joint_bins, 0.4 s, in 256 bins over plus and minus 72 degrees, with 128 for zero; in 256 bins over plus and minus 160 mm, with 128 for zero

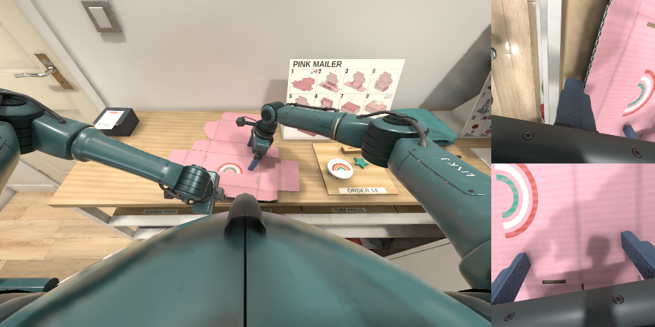R joints 71 12 -95 56 94 -60 -51, 550 -21 837, 0 31 -95, 100 2 0, 110. L joints 85 31 -123 123 -135 65 9, 359 100 851, 30 -5 -95, 94 -14 30, 0. Torso joints 452. Base. Head 0 53. Camera 101 -1 1372, 61 0 -79, 0 -100 0

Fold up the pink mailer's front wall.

128 128 128 128 128 128 128 255 134 127 133 119 142 125 115 0 128 128 128 128 128 128
